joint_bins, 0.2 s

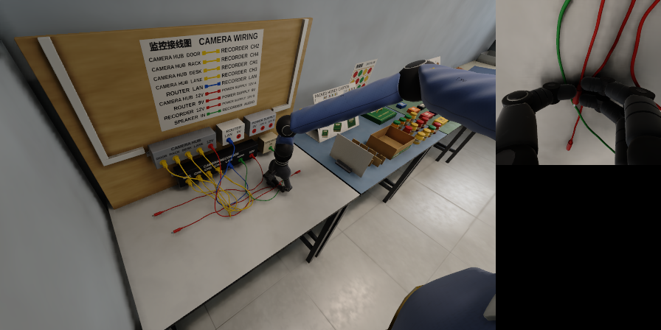R joints 75 54 -109 94 -61 -16 126, 695 -461 4, 3 -9 -100, 100 5 2, 4, tips 0 -14 158, 15 13 158, -15 12 160. Torso joints 882. Base. Camera 288 185 822, 51 -53 -68, -68 -73 6

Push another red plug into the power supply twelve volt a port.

127 132 133 129 133 140 123 0 128 129 127 128 127 128 128 127 128 128 128 128 128
